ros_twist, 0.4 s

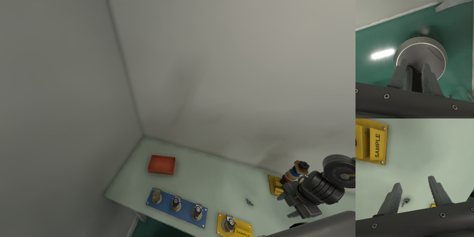R 202 -499 95, 0 0 -100, -100 8 0, 52. L 189 260 19, 0 0 -100, 50 -87 0, 30. Base. Camera 131 -18 749, 73 -15 -67, -21 -98 0

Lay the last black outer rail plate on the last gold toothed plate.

right_twist: {linear: {x: -0.069, y: -0.269, z: -0.021}, angular: {x: -0.01, y: 0.00, z: 0.24}}
right_gripper: {position: 0.052}
left_twist: {linear: {x: 0.000, y: 0.000, z: 0.000}, angular: {x: 0.00, y: 0.00, z: 0.00}}
left_gripper: {position: 0.030}
cmd_vel: {linear: {x: 0.000, y: 0.000}, angular: {z: 0.000}}
